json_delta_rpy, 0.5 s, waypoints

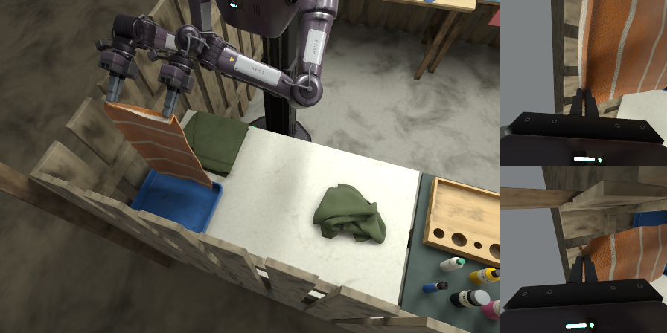R 615 -183 540, 87 13 -47, -47 -7 -88, 4. L 588 4 541, 88 12 -47, -46 -7 -88, 4. Base. Camera 899 511 1211, -35 -29 -89, -48 87 -9

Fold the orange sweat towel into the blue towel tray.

{"right": {"position": {"x": 0.0, "y": -0.6, "z": 0.2}, "rotation": {"roll": 0.0, "pitch": -0.1, "yaw": -0.2}}, "left": {"position": {"x": -0.1, "y": 0.4, "z": 0.1}, "rotation": {"roll": 0.1, "pitch": -0.1, "yaw": 0.1}, "grip": 0.03}, "base": {"forward": 0.1, "left": 0.2, "turn_left": 0.0}}
